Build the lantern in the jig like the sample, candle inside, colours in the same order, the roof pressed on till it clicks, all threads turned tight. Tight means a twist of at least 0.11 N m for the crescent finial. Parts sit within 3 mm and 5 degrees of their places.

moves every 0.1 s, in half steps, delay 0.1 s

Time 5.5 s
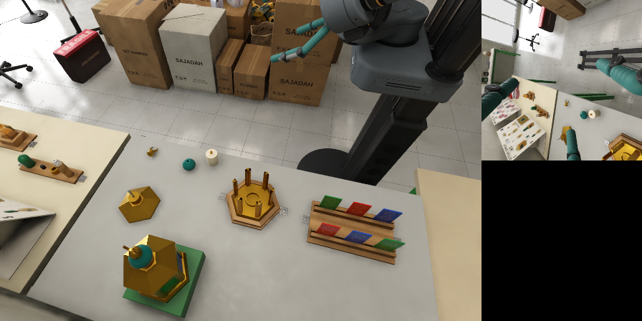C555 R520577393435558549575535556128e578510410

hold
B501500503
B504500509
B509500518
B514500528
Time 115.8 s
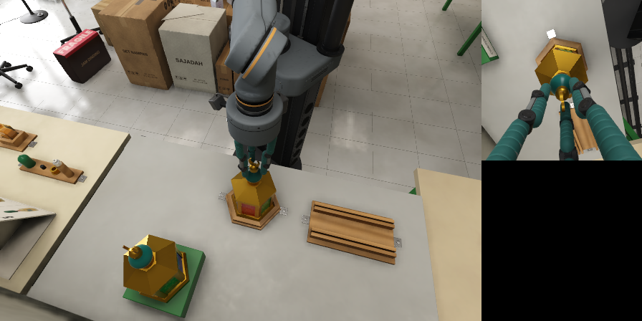C555 R503625331500600500478500598035e505529386

R500500500500470500500
R500500500500494500500
R500500500500504500500
R500500500500510500500
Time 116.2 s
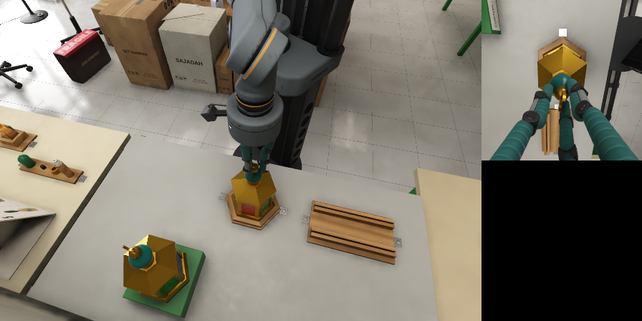C555 R504625331500600500452500588024e504530386

R500500500500526500500
R500500500501546498500
R500500500501572498500
R500500500501592498500
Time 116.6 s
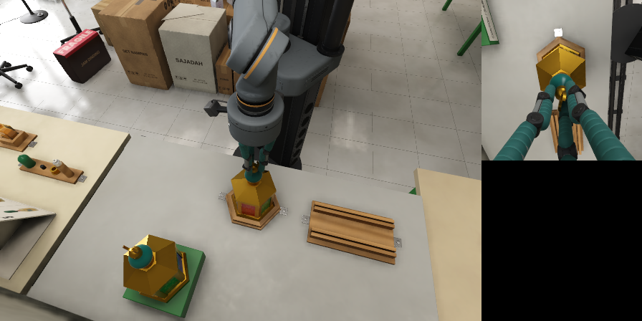C555 R504625331500600500471500596020e505530386

R500500500501600498500
R500500500501604498500
R500500500501604498500
R500500500501602498500
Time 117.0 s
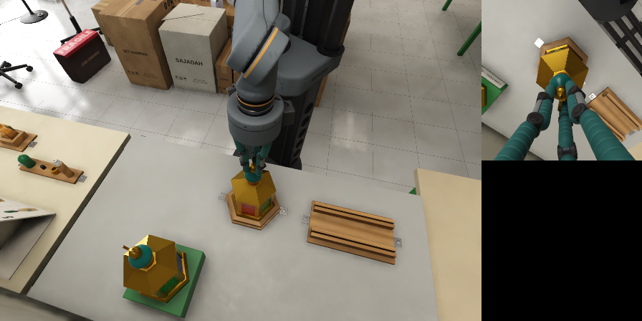C555 R503625331500600500543500590020e507529386

R501500498502602497500
R501500498502604497500
R501500498501602498500
R501500498501602498500
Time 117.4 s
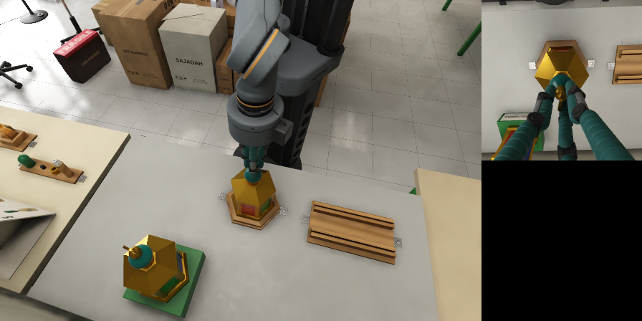C555 R503625331500600501595500532020e509529385

R500500500499602497500
R500500500498602499500
R501500498500602500500
R499500497500602500500
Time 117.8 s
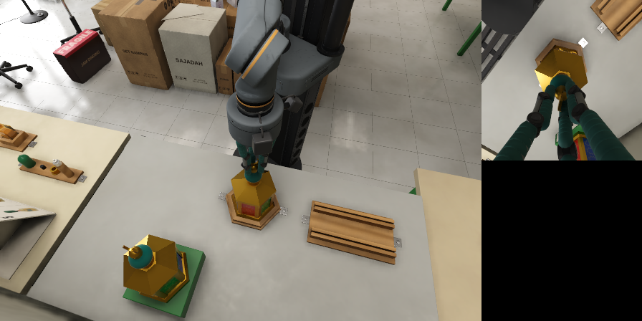C555 R504625331500600501590500456020e511529385

R498500499500602500500
R498500499500602500500
R498500499500602500500
R499500497500604500500
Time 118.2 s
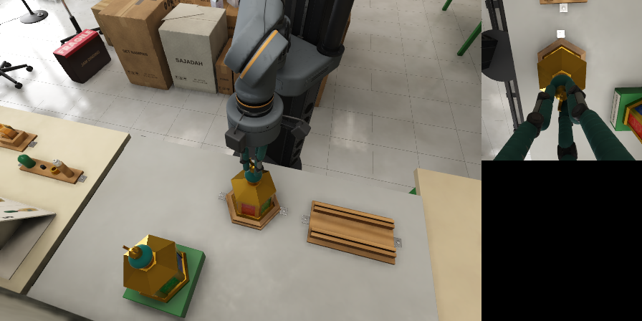C555 R504625331501600501533500406020e513529385

R501500498502602501500
R501500498502602501500
R500500500502602501500
R500500500502602501500
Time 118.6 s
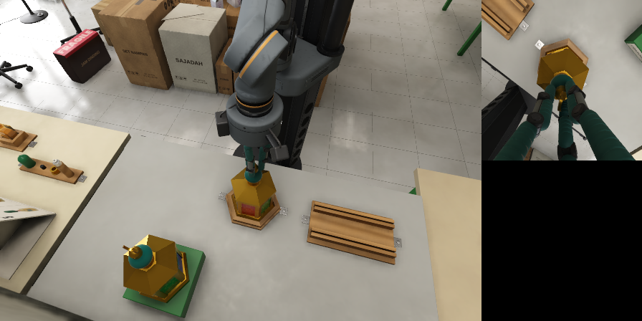C555 R504625331501600500456501410020e516529384

R500500500502604501500
R500500500503602499500
R500500500503602499500
R500500500503600499500
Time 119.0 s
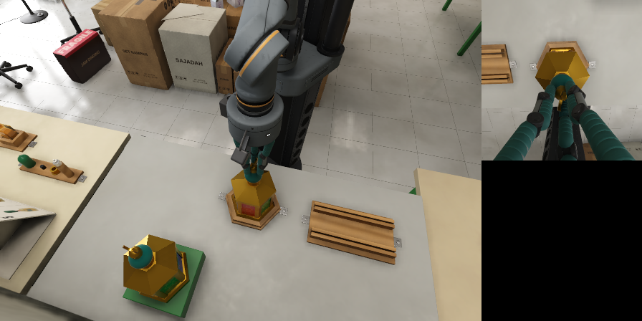C555 R503625331500600500405500468020e519529384

R500500500503580499500
R500500500501556498515
R500500500501534498500
hold
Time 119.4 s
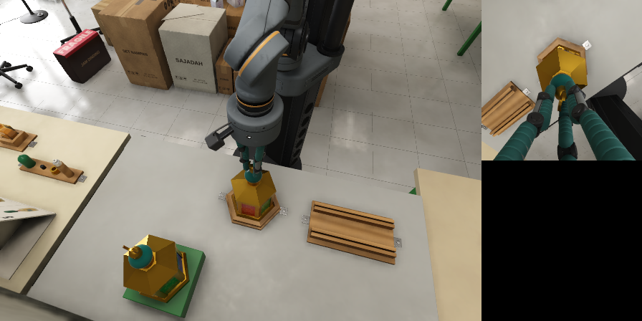C555 R503625331500600500404501528022e521530384

R500500500502502501500
hold
hold
R502500501500478500500
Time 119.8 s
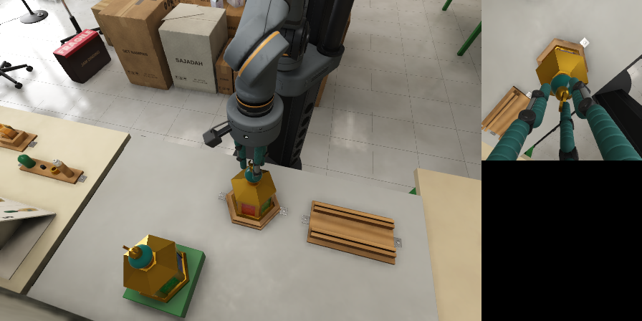C555 R503625331500600500406500534035e521530384

R500500500500452500500
R500500500498426499500e498500499
R500500500498406499500
R500500500500396500500
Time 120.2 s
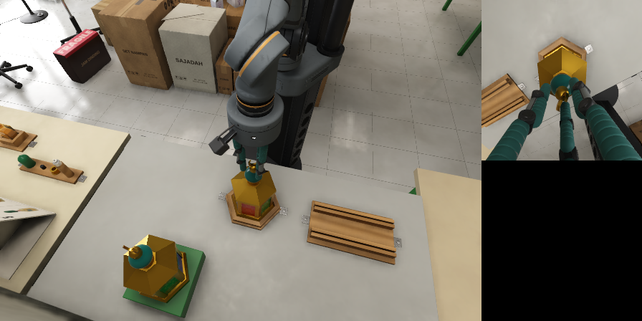C555 R503625331501600500400501501035e520530384

R498500499500394500500
R498500499498394499500
R500500500498394499500
R501500503497394501500
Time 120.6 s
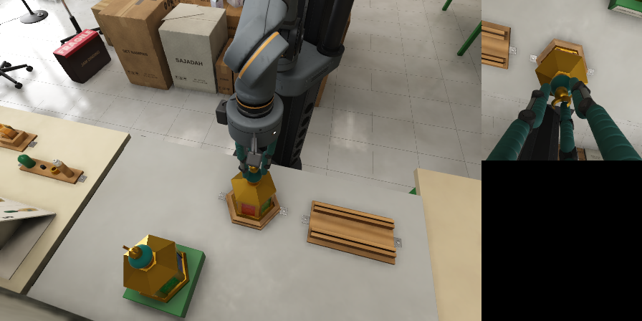C555 R503625331501600501430501428035e518529384

R500500500498396499500
R500500500498396499500
R500502500498394499500
R502500501498394499500
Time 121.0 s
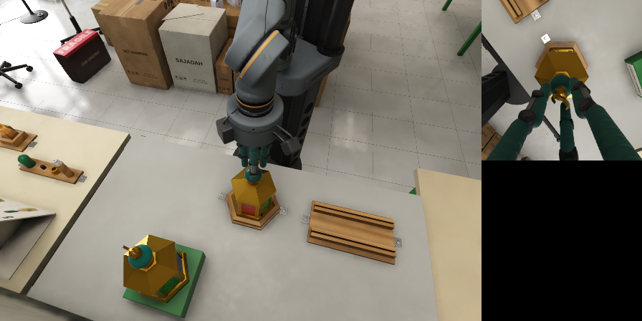C555 R503625331500600500504500400035e515529385

R500500500500394500500
R500500500500396500500
R500500500498394499500
R499500502498396499500
